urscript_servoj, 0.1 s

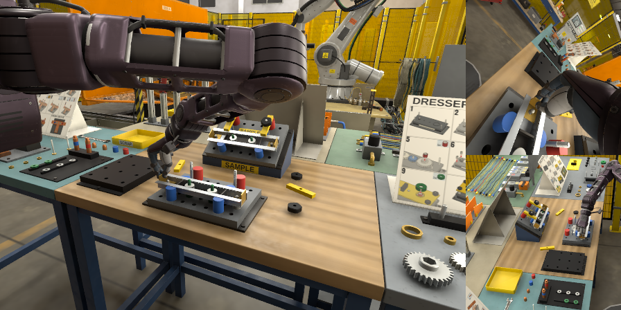R joints 92 70 -123 130 86 -25 -35, 350 -134 70, 15 7 -99, 10 99 9, 0, tips 12 33 103, 21 43 105, 5 45 104, -9 35 47, -18 35 42. Torso joints 702. Base. Camera -190 -552 366, 87 36 -34, 39 -92 2
servoj([1.6116, 1.2167, -2.1457, 2.2704, 1.5023, -0.4367, -0.6027])
rq_move(255)
set_thumb([0.012, 0.033, 0.103])
set_index([0.021, 0.043, 0.105])
set_middle([0.005, 0.045, 0.104])
set_ring([-0.009, 0.035, 0.047])
set_little([-0.018, 0.035, 0.042])
set_torso([0.702])
set_base([0.000, 0.000, 0.0000])

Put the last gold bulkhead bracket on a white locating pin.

servoj([1.6020, 1.2135, -2.1481, 2.2666, 1.4908, -0.4288, -0.5991])
set_thumb([0.014, 0.045, 0.099])
set_index([0.018, 0.036, 0.103])
set_middle([0.005, 0.039, 0.102])
